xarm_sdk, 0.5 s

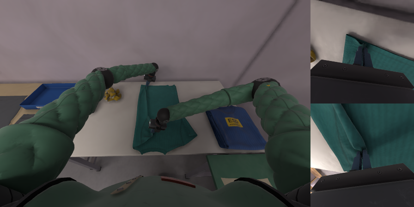R 479 16 31, -1 34 -94, 2 -94 -34, 6. L 998 84 29, 0 34 -94, 2 -94 -34, 4. Base. Head 0 49. Camera 145 -2 723, 65 0 -76, 0 -100 0
right.set_servo_cartesian([479.3, 16.3, 30.8, -160.2, 0.1, 1.2])
right.set_gripper_position(43)
left.set_servo_cartesian([998.4, 84.0, 29.2, -160.1, -0.4, 1.2])
left.set_gripper_position(31)
base.move(0.0, 0.0, 0.0)
head.move(0.0, 48.7)

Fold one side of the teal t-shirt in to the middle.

right.set_servo_cartesian([479.7, 17.3, 35.9, -170.9, 0.0, 1.2])
right.set_gripper_position(330)
left.set_servo_cartesian([998.7, 84.7, 32.5, -171.0, 0.0, 1.0])
left.set_gripper_position(323)
head.move(0.0, 48.5)
